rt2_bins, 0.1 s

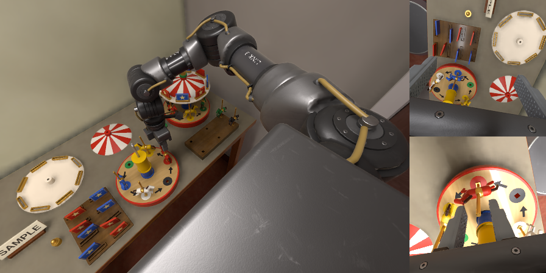R 513 -226 164, 0 0 -100, -99 15 0, 32. L 601 200 422, 0 0 -100, 100 -3 0, 110. Base. Camera 103 -53 763, 43 -43 -80, -71 -71 0

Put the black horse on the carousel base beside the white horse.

0 126 119 138 128 128 132 180 128 128 128 128 128 128 0 128 128 128
